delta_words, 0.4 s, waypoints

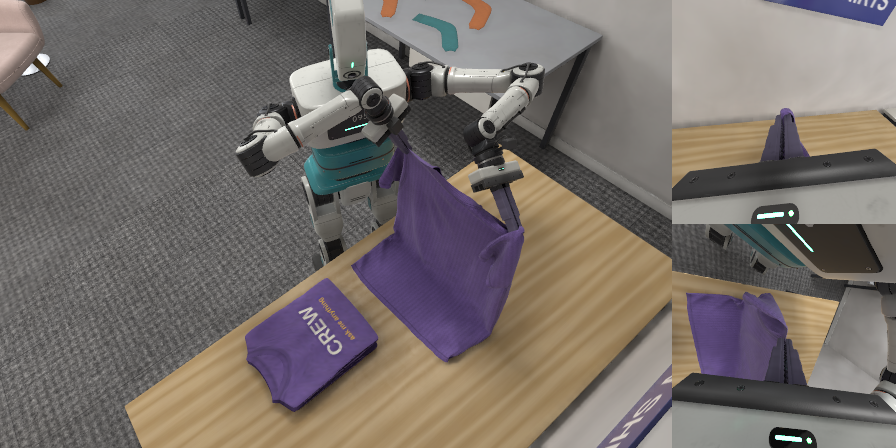R 124 891 880, 41 90 16, 69 -42 59, 2. L 362 892 582, 26 47 -84, -86 -29 -43, 3. Base. Camera 2097, -7 82 57, 100 8 0

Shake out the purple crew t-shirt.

R left 11 near 6 cw 2 close 2 L left 22 near 17 cw 2 close 2 B500500526
